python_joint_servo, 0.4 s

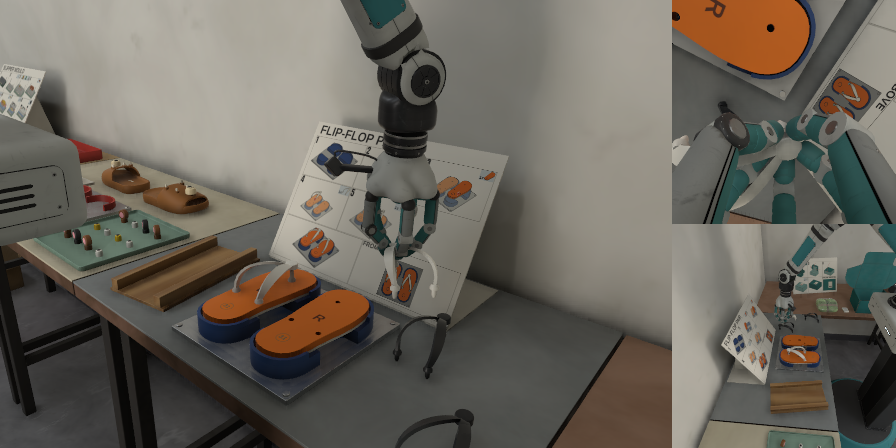R joints 17 42 102 10 33 -4, 589 -141 149, 7 7 -99, 93 -38 4, 16, tips 0 -14 147, 16 -6 147, 10 15 147, -9 12 147, -13 -4 146. Torso joints 802. Base. Camera -12 -563 459, 69 63 -36, 68 -73 3
arm.servo_j([0.305, 0.730, 1.787, 0.170, 0.580, -0.062])
arm.gripper.move(0.016)
arm.move_thumb(0.000, -0.014, 0.147)
arm.move_index(0.016, -0.006, 0.147)
arm.move_middle(0.010, 0.015, 0.147)
arm.move_ring(-0.009, 0.012, 0.147)
arm.move_little(-0.013, -0.004, 0.146)
torso.move(0.802)
base.move(0.000, 0.000, 0.000)

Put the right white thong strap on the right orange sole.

arm.servo_j([0.222, 0.661, 1.994, 0.194, 0.377, 0.515])
arm.gripper.move(0.001)
arm.move_thumb(0.000, 0.002, 0.137)
arm.move_index(-0.007, 0.005, 0.131)
arm.move_middle(-0.003, -0.007, 0.131)
arm.move_ring(0.007, -0.007, 0.132)
arm.move_little(0.006, 0.002, 0.133)
